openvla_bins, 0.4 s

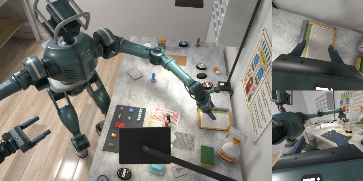R -415 154 1023, 72 -52 47, 70 52 -50, 90. L 422 117 1280, 58 61 54, -13 73 -67, 76. Base. Camera 1086, -2 -68 -73

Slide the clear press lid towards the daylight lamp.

128 128 128 128 128 128 209 129 145 143 128 128 128 177 128 128 128
